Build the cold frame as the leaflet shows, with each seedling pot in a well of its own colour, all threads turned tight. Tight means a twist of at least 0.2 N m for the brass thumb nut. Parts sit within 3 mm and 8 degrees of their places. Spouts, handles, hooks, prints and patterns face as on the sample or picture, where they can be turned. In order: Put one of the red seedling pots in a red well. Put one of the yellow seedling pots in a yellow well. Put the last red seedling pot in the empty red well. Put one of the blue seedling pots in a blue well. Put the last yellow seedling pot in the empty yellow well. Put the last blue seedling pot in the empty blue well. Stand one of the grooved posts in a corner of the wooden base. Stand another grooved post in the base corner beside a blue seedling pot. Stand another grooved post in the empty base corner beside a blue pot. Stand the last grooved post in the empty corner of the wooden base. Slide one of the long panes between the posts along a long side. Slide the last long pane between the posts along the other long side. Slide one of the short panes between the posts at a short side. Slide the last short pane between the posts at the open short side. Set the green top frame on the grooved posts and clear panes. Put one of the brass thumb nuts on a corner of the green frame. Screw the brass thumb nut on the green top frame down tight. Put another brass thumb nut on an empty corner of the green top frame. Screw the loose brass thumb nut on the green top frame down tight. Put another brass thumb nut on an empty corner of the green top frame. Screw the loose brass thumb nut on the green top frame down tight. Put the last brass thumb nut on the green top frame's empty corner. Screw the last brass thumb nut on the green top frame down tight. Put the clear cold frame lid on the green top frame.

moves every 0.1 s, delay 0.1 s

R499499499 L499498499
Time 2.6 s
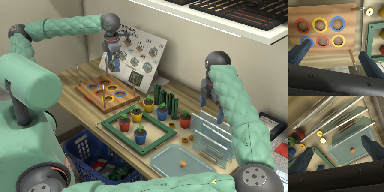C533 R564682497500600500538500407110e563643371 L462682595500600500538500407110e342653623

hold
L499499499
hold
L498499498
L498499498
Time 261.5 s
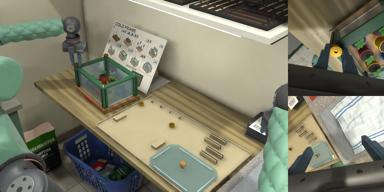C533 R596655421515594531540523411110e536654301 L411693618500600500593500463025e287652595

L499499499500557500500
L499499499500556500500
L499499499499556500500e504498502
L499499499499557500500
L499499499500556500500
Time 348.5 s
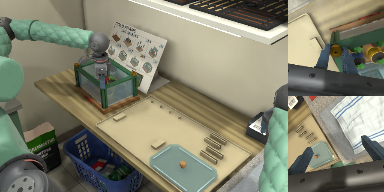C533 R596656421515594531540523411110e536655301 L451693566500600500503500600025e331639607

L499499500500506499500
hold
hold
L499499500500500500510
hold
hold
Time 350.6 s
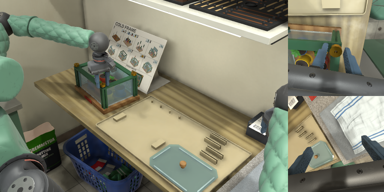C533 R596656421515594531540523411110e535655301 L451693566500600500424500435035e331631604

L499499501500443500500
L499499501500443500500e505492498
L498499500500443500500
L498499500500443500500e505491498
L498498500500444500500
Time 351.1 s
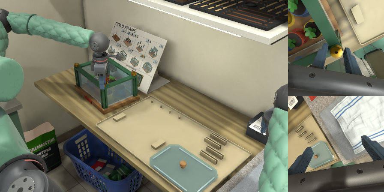C533 R596656421515594531540523411110e536655301 L451693566500600500517500401035e331627603

L499498500500443500500e505490498
L499499500500443500500
L499499500500442500500e505489497
L498499500500444500500
L498499500500444500500e505490497
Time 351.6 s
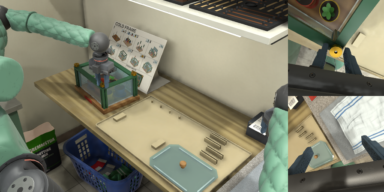C533 R596656421515594531540523411110e535654301 L451693566500600500593500464035e331622602

L498499500500444500500
L499499500500443500500e506488496
L499498500500442500500
L499499500501442500500e506487496
L498499500501455500500
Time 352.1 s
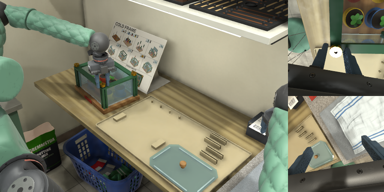C533 R596656421515594531540523411110e536655301 L451693566500600500579500561035e331616599

L498499500500477500500
hold
hold
hold
L499499500500500500464
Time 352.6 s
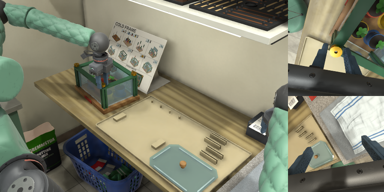C533 R596656421515594531540523411110e536655301 L451693567500600500557500582035e331615599

hold
hold
hold
L498499500500512499500
L498499500500534499500e504506503
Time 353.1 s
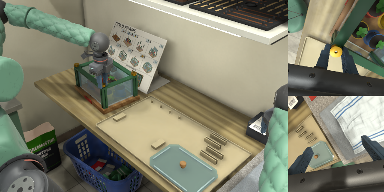C533 R596656421515594531540523411110e536655301 L451693566500600500566500575026e331616599

L498499500500551500500
L499499500500557500500e506510505
L499499500500556500500
L499499500500557500500e505510505
L498499500500557499500
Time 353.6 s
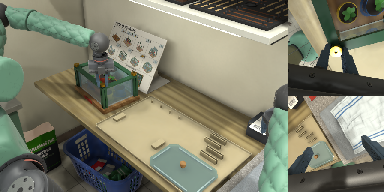C533 R596656421515594531540523411110e536655301 L451693566500600500600500493026e331621601

L499499500500557499500e504509504
L499499500500556500500
L499499500500557500500e506509504
L499499500500556500500
L499499500500557500500e506507503
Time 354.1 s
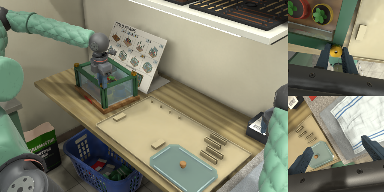C533 R596656421515594531540523411110e535654301 L451693566500600500546500411026e330626603

L499499500500558500500
L499499500500557500500e505507503
L499499500500557500500
L499499500500557500500e505507503
L499499500500556500500
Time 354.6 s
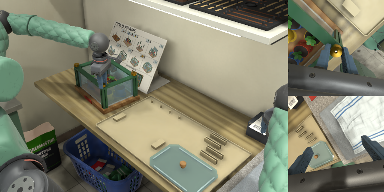C533 R596656421515594531540523411110e535655301 L451693566500600500439500421026e331630604

L499499500500558500500e505507503
L499499500500557500500
L499499500500556500500e505508503
L499499500499557500500e506506502
L499499500499557500500
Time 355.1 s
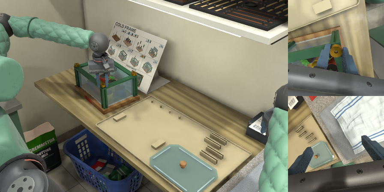C533 R596656421515594531540523411110e535655301 L451693566500600500400500501026e331634605

L499499500500557500500e505508503
L499499500500556500500
L499499500500556500500e505505502
L499499500500557499500
L498499500500557499500e503507502
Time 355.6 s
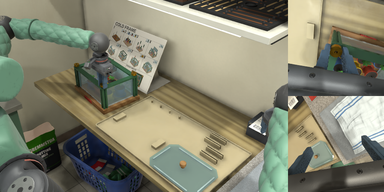C533 R596656421515594531540523411110e536655301 L451693566500600500450500587026e331638606

L498499500500556500500
L498499500500544500500e504505502
L499499500500523500500
hold
hold
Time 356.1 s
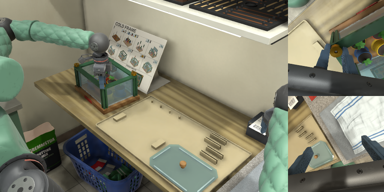C533 R596656421515594531540523411110e535655301 L451693566500600500509500600026e331640607

hold
L498499500500500500510
L498499500500500500509
hold
hold
L499498500500487499500
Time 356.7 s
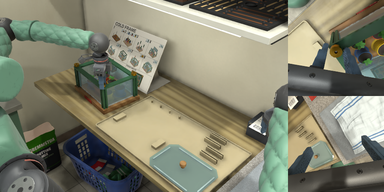C533 R596656421515594531540523411110e535655301 L451693566500600500509500600035e331640607

L499499500500466499500e503497500
L499499500500449500500
L498499500500444500500e504493499
L498499500500443500500
L498498500500444500500e503493499
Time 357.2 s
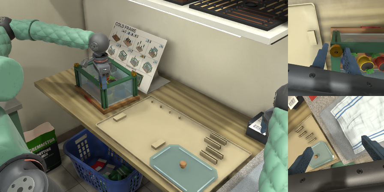C533 R596656421515594531540523411110e535655301 L451693566500600500440500580035e331637606

L499499500500443500500
L499499500500443500500e504492499
L499499500500444500500
L499498500500443500500e504492499
L498499500500443500500
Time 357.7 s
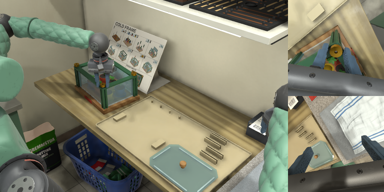C533 R596656421515594531540523411110e535655301 L451693566500600500401500490035e331633605

L498499500500444500500e504491498
L498499500500444500500
L499499501500444500500e505491498
L499499501500443500500
L498499500500443500500
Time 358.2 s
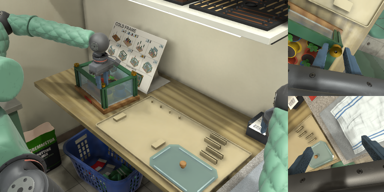C533 R596656421515594531540523411110e536655301 L451693567500600500457500410035e331629604

L498499500500443500500e504492498
L498499500500443500500
L499498500500442500500e505490498
L499499500500444500500
L499499500500443500500e505490498
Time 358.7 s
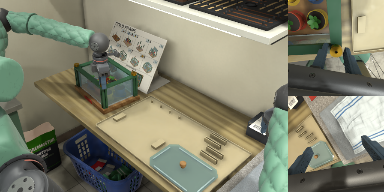C533 R596655421515594531540523411110e535654301 L451693567500600500556500417035e331625603

L498499500500444500500
L498498500500444500500e504490497
L498499500500444500500
L499499500501444500500e506489497
L499499500500442500500e506488496
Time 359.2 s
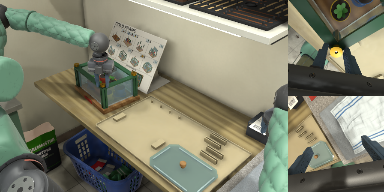C533 R596656421515594531540523411110e535655301 L451693566500600500600500504035e331620601

L499499500500444500500
L498499500500444500500e506488496
L499498500500456500500
L498498500500478500500
hold
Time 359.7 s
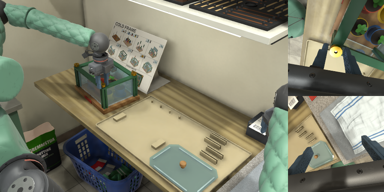C533 R596656421515594531540523411110e535654301 L451693566500600500558501581035e331615599

hold
hold
L499499500500500499465
hold
hold
hold
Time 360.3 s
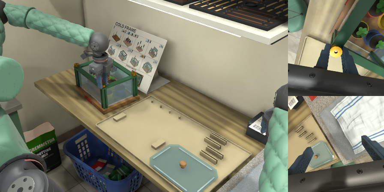C533 R596656421515594531540523411110e535654301 L451693566500600500557500582024e331615599

L499499500500512500500
L499499500500534500500e506505503
L499499500500551500500
L499499500500557500500e506510505
L498499500500556500500
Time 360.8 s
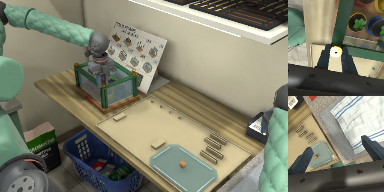C533 R596656421515594531540523411110e536655301 L451693566500600500591500543024e331619600

L498499500500556500500e505511505
L498499500500557500500
L499499500500556500500e506508504
L499499500500557499500
L499499500500556499500e504510504
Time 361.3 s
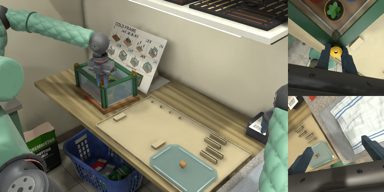C533 R596656421515594531540523411110e535654301 L451693566500600500583500444024e331624602

L498499500500556500500
L499499500500558500500e505509504
L499499500500558500500e505506503
L499499500500558500500
L498499500500556500500e505508503
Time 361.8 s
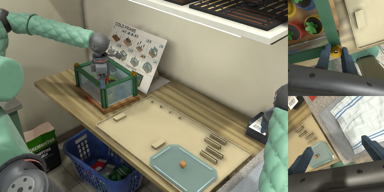C533 R596656421515594531540523411110e535655301 L451693566500600500496500400024e331629604

L498499500500557500500
L498499500500556500500e505508503
L498499500500557500500
L499499500500557500500e506505502
L499499500500557500500
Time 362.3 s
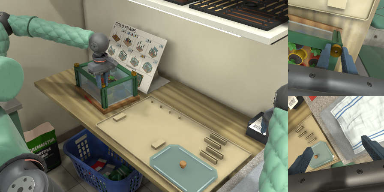C533 R596656421515594531540523411110e535655301 L451693566500600500412500452024e331633605

L499499500500556500500e507506502
L498499500500557500500
L498499500500557500500e505506502
L498499500500556500500
L499499500500557500500e506505502
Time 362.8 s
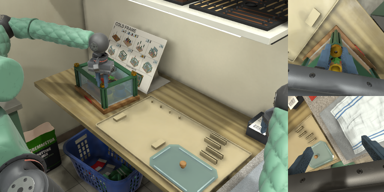C533 R596656421515594531540523411110e535655301 L451693566500600500414500550024e331636606

L499499500500557500500
L499499500500557500500e506505502
L499499500500558500500
L499499500500545500500
L498499500500523500500
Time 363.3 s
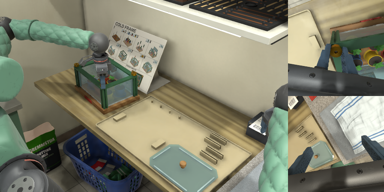C533 R596656421515594531540523411110e535655301 L451693566500600500497500600024e331640607

hold
L499499500500501500500
hold
hold
L499499500500500500511
hold
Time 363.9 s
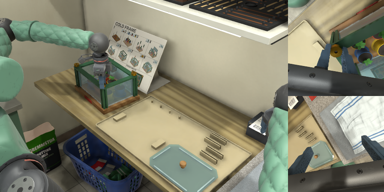C533 R596656421515594531540523411110e535655301 L451693566500600500509500600024e331640607

hold
hold
L498499500500488500500e504497500
L498499500500467500500
L498499500500452500500e504494499
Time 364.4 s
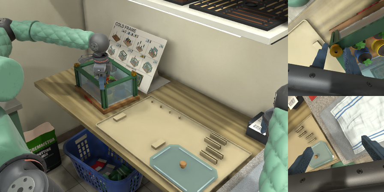C533 R596656421515594531540523411110e535654301 L451693566500600500497500600035e331639607

L498499500500447500500
L499498500500446500500e504493499
L499499500500445500500
L498499500500446500500e504493499
L498499500500446500500
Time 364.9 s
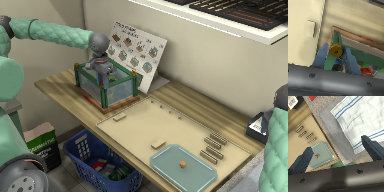C533 R596656421515594531540523411110e536655301 L451693566500600500416500554035e331636606

L499498500500446500500e505493499
L499499500500446500500
L498499500500446500500e504494499
L498500500500446500500
L499499500500446500500e505493499
